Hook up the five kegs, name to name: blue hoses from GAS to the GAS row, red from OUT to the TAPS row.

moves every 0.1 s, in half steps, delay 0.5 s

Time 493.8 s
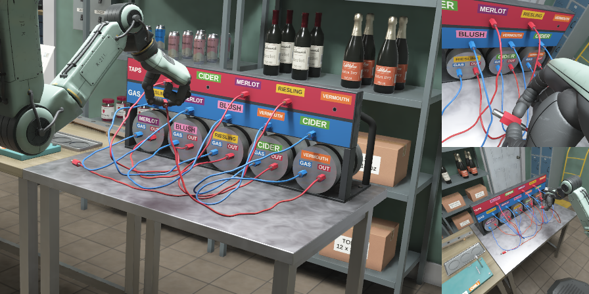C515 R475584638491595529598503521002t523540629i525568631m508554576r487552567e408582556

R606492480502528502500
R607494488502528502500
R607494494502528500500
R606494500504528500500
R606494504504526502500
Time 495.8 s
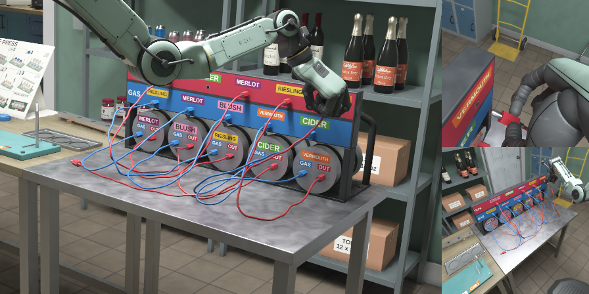C515 R572585643509592539584514448001t523540629i530567631m508554576r487552567e467549589

hold
hold
hold
hold
hold
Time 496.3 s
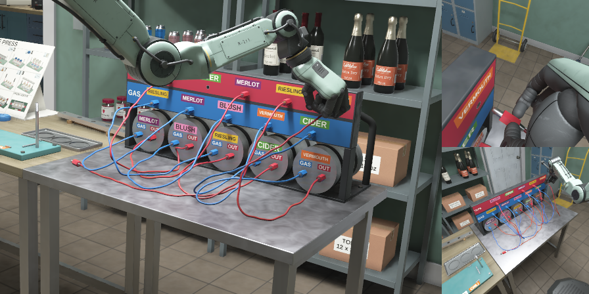C515 R572585644510591539585513448002t524539630i524568631m508554575r487552567e467550590

hold
R504502504498502502500
R507506509494504506500
R509506513492504505500
R509506513494504506500
R509506513494504504500
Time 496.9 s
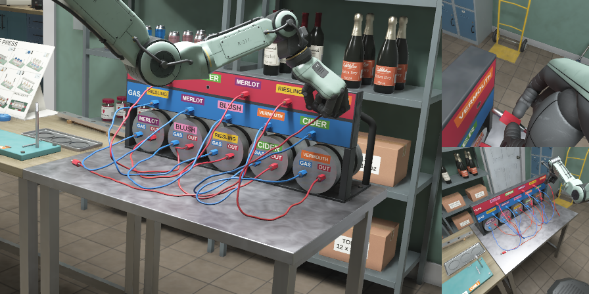C515 R572585644510591539585513448002t524539630i524568631m508554575r487552567e467550590

R509504511494504502500
R507502511
R507498511t500508496
R507498511
R507496513
